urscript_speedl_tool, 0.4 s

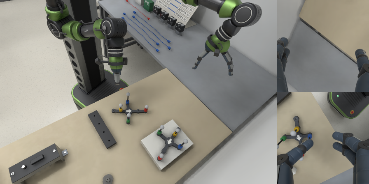R -48 578 492, 1 99 11, -12 -11 99, 37, tips 0 -28 145, 12 27 146, -12 27 146. L 375 483 496, 21 95 -25, -86 30 41, 126, tips 0 75 145, 12 -74 147, -12 -74 147. Base. Camera 753, 7 81 58, 100 -9 0

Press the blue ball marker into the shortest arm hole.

halt
